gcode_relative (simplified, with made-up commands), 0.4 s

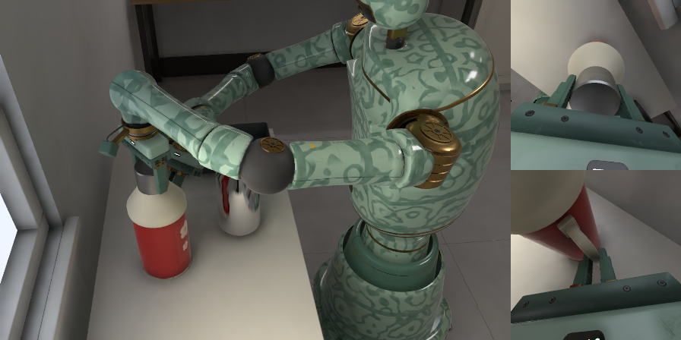R 620 59 838, 38 58 -72, 84 -54 0, 13. L 626 161 990, -1 1 -100, 65 -76 -1, 67. Base. Camera 441 942 1688, -3 -75 -66, -100 4 0

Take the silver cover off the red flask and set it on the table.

T1 G91 G1 X-0.7 Y0.4 Z0.2 A0.0 B0.0 C0.0 S0.0
T2 G91 G1 X0.2 Y0.3 Z20.2 A0.0 B0.0 C0.0 S56.8
